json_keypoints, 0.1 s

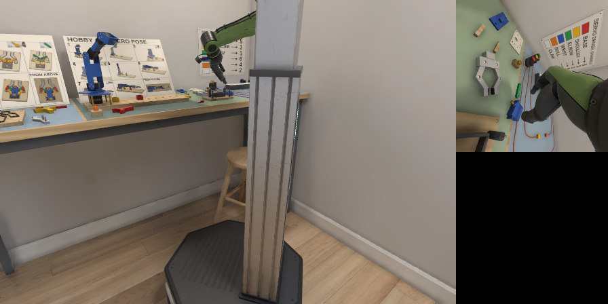R 216 -515 876, -40 -33 -86, 54 -84 7, 31, tips 16 13 125, 16 74 125, 6 44 73, -10 40 65. Base. Camera -180 692 990, 27 -89 -37, -96 -29 0
{"arm": {"points": [264.0, -475.4, 979.3, 202.6, -493.5, 874.7, 230.1, -536.0, 878.2], "thumb": [15.5, 13.3, 124.9], "index": [16.0, 74.4, 124.9], "middle": [6.1, 43.7, 72.7], "ring": [-9.8, 40.1, 64.9]}, "base": [0.0, 0.0, 0.000]}

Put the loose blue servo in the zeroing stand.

{"arm": {"points": [261.7, -475.6, 974.4, 198.3, -492.7, 870.9, 224.9, -535.5, 873.9], "thumb": [15.5, 8.3, 124.9], "index": [15.0, 85.4, 125.9], "middle": [6.1, 43.7, 74.7], "ring": [-9.8, 40.1, 65.9]}}
